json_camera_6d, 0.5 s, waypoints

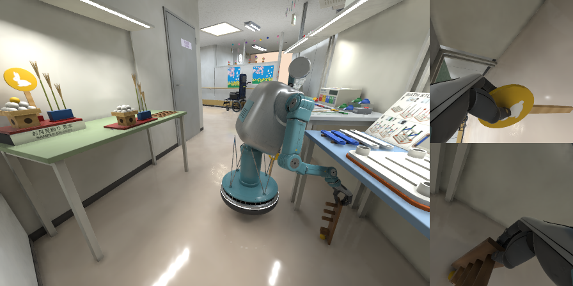R 767 364 954, 2 93 37, 89 16 -44, 6, tips 15 33 124, 22 53 125, 4 55 125. L 616 108 1614, -22 66 72, -86 21 -46, 4, tips 15 -35 125, 22 -54 126, 4 -55 126. Base. Camera 1036, -1 -93 -37
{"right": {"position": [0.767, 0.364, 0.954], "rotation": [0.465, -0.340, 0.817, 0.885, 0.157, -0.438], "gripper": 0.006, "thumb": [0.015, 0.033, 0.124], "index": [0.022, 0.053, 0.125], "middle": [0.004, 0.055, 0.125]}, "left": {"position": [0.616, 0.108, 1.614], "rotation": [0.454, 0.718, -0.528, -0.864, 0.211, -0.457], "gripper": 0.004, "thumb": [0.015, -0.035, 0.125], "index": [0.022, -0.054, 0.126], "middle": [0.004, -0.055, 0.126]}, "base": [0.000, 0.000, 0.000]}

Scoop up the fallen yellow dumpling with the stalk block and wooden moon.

{"right": {"position": [0.752, 0.361, 0.959], "rotation": [0.465, -0.343, 0.816, 0.885, 0.180, -0.429], "gripper": 0.000, "thumb": [0.019, 0.061, 0.113], "index": [0.019, 0.030, 0.112], "middle": [0.005, 0.045, 0.120]}, "left": {"position": [0.616, 0.108, 1.614], "rotation": [0.454, 0.718, -0.528, -0.864, 0.211, -0.457], "gripper": 0.000, "thumb": [0.015, -0.051, 0.119], "index": [0.021, -0.044, 0.123], "middle": [0.004, -0.049, 0.123]}, "base": [0.000, 0.000, 0.000]}
